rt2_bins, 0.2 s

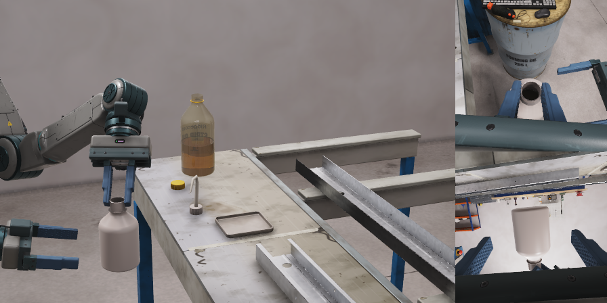R 667 -97 1118, 78 60 -17, -61 79 0, 110. L 737 -41 1209, 30 -64 -71, -90 -43 0, 27. Camera 1484 -1106 1771, -41 84 -34, 90 44 0

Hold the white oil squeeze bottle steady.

0 128 128 128 128 128 128 0 128 128 128 128 128 128 255
